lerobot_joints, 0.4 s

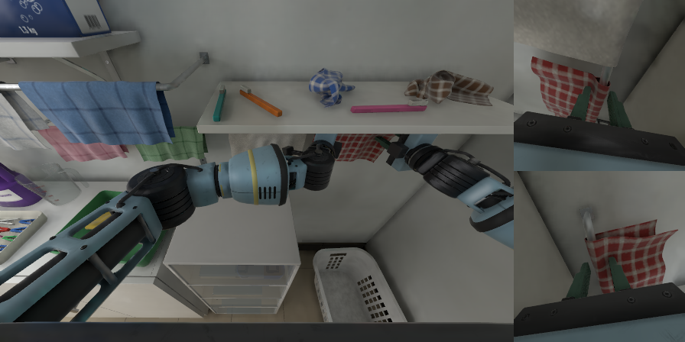R joints 53 69 -36 111 8 -27 -24, 614 -386 1125, 99 14 -8, -8 -1 -100, 33. L joints 95 -8 -87 74 -6 -58 -6, 615 -214 1125, 90 -42 -9, 8 -5 100, 30. Torso joints 473. Base. Head 0 43. Camera 151 0 1398, 73 0 -68, 0 -100 0
{"right_j1.pos": 52.6, "right_j2.pos": 69.1, "right_j3.pos": -36.4, "right_j4.pos": 111.5, "right_j5.pos": 8.0, "right_j6.pos": -27.3, "right_j7.pos": -24.1, "right_grip.pos": 30, "left_j1.pos": 95.0, "left_j2.pos": -8.5, "left_j3.pos": -86.7, "left_j4.pos": 74.1, "left_j5.pos": -6.0, "left_j6.pos": -57.6, "left_j7.pos": -5.6, "left_grip.pos": 27, "t1.pos": 472.6, "forward.pos": 0.0, "left.pos": 0.0, "turn_left.pos": 0.0, "pan.pos": 0.0, "tilt.pos": 43.1}

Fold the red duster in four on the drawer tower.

{"right_j1.pos": 52.6, "right_j2.pos": 69.4, "right_j3.pos": -36.4, "right_j4.pos": 111.3, "right_j5.pos": 8.3, "right_j6.pos": -26.8, "right_j7.pos": -24.2, "right_grip.pos": 25, "left_j1.pos": 95.0, "left_j2.pos": -8.5, "left_j3.pos": -86.7, "left_j4.pos": 74.1, "left_j5.pos": -6.1, "left_j6.pos": -57.6, "left_j7.pos": -5.6, "left_grip.pos": 22, "t1.pos": 472.6, "forward.pos": 0.0, "left.pos": 0.0, "turn_left.pos": 0.0, "pan.pos": 0.0, "tilt.pos": 43.1}
